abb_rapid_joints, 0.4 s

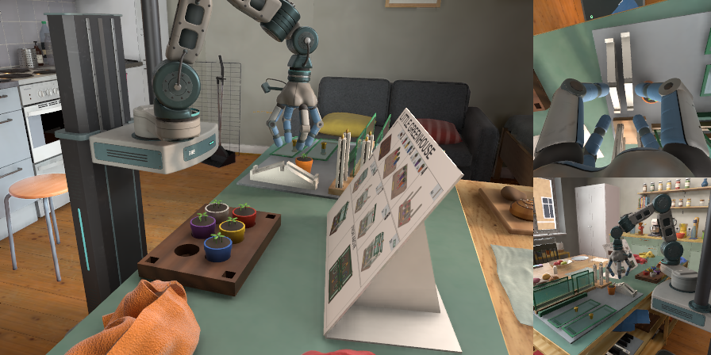R joints 37 -75 10 120 4 54 -4, 444 78 928, -3 -7 -100, 77 63 -6, 64, tips 0 -42 158, 42 0 157, 0 41 157, -42 0 157. Torso joints 579. Base. Camera 795 -989 1234, -35 87 -35, 93 38 1
MoveAbsJ [37.0,-75.1,9.6,119.7,3.7,54.2,-4.4], vmax, fine, tool0;
g_MoveTo 64.1;
Set_thumb [0.0,-41.8,157.8];
Set_index [42.1,0.0,157.2];
Set_middle [0.0,41.4,157.2];
Set_ring [-42.0,0.0,157.5];
Set_torso [578.9];
Set_base [0.0,0.0,0.0];

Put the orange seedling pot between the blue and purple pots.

MoveAbsJ [28.4,-73.2,17.8,114.0,4.3,52.2,3.0], vmax, fine, tool0;
g_MoveTo 64.5;
Set_thumb [0.0,-42.0,157.8];
Set_index [41.8,0.0,158.0];
Set_middle [0.0,41.5,157.1];
Set_ring [-42.3,0.0,157.6];
Set_base [0.1,0.0,0.0];
